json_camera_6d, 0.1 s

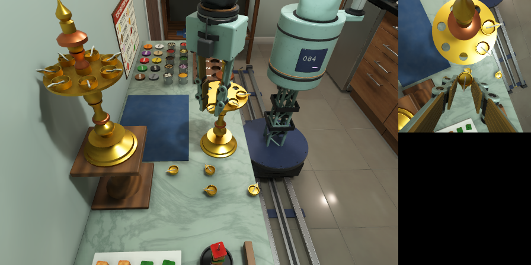R 35 -81 703, -2 73 68, 87 36 -35, 34. Camera 726, 1 -71 -70
{"arm": {"position": [0.035, -0.081, 0.703], "rotation": [0.498, -0.585, 0.640, 0.867, 0.356, -0.349], "gripper": 0.034}}

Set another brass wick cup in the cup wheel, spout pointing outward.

{"arm": {"position": [0.047, -0.109, 0.728], "rotation": [0.429, -0.628, 0.649, 0.903, 0.302, -0.305], "gripper": 0.000}}
